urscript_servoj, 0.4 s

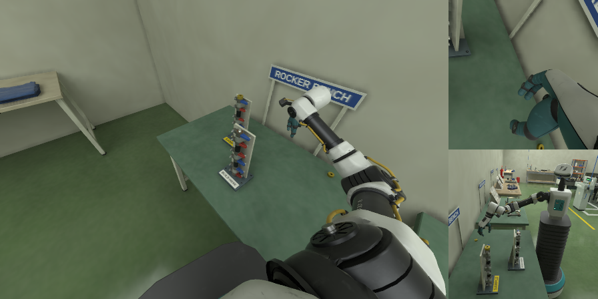R joints 18 63 93 43 -86 38, 447 -593 247, -13 5 -99, 77 -62 -13, 45, tips 15 17 124, 24 77 125, 6 77 125, -10 40 66, -21 39 59. Torso joints 340. Base. Head -26 44. Camera 84 -42 703, 62 -32 -72, -44 -90 1
servoj([0.3222, 1.1052, 1.6311, 0.7551, -1.5071, 0.6683])
rq_move(135)
set_thumb([0.015, 0.017, 0.124])
set_index([0.024, 0.077, 0.125])
set_middle([0.006, 0.077, 0.125])
set_ring([-0.010, 0.040, 0.066])
set_little([-0.021, 0.039, 0.059])
set_torso([0.340])
set_base([0.000, 0.000, 0.0000])
set_head([-0.4594, 0.7623])

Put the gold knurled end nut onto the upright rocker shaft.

servoj([0.2041, 1.1464, 1.5375, 0.7286, -1.4068, 0.7984])
set_index([0.024, 0.076, 0.125])
set_little([-0.021, 0.039, 0.058])
set_head([-0.4574, 0.7620])
